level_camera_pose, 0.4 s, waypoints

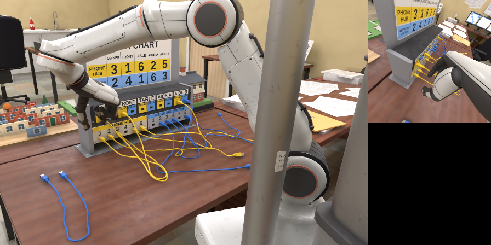R -290 346 891, -20 96 21, 69 -1 72, 23, tips 22 36 176, 22 98 178, 9 61 105, -14 57 94, -30 56 83. Base. Camera 508, 1 36 93, 100 -2 0
R427586473480596521569499572023t500500500i500500500m500500500r500500500l500500500 B500500500

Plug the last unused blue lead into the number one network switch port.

R406612451484598510554500584023r500500499l501499501
